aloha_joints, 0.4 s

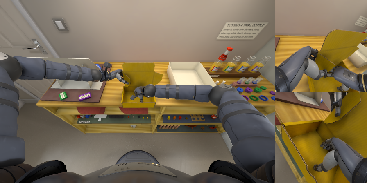R joints 69 26 -99 95 35 -52 63, 539 -10 857, 0 0 -100, 89 45 0, 72, tips 14 4 125, 21 92 126, 4 91 125, -13 94 121, -28 95 107. L joints 100 35 -136 89 63 10 101, 606 69 986, -11 -78 -62, -99 12 4, 40, tips 14 -17 124, 19 -72 125, 4 -71 125, -12 -68 121, -29 -72 110. Torso joints 755. Base. Head 0 52. Camera 122 1 1460, 62 0 -78, 0 -100 0
[1.747, 0.615, -2.369, 1.557, 1.100, 0.177, 1.757, 0.41, 0.014, -0.017, 0.124, 0.019, -0.072, 0.125, 0.004, -0.071, 0.125, -0.012, -0.068, 0.121, -0.029, -0.072, 0.110, 1.203, 0.449, -1.730, 1.661, 0.606, -0.913, 1.104, 0.75, 0.014, 0.004, 0.125, 0.021, 0.092, 0.126, 0.004, 0.091, 0.125, -0.013, 0.094, 0.121, -0.028, 0.095, 0.107, 0.755, 0.000, 0.000, 0.000, 0.000, 0.902]

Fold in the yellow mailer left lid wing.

[1.766, 0.630, -2.400, 1.566, 1.087, 0.200, 1.771, 0.69, 0.018, 0.001, 0.123, 0.021, -0.081, 0.125, 0.004, -0.080, 0.125, -0.012, -0.081, 0.121, -0.028, -0.083, 0.109, 1.176, 0.451, -1.741, 1.647, 0.572, -0.894, 1.118, 0.79, 0.015, 0.002, 0.125, 0.021, 0.092, 0.126, 0.004, 0.092, 0.125, -0.013, 0.094, 0.122, -0.028, 0.096, 0.106, 0.754, 0.000, 0.000, 0.000, 0.002, 0.901]
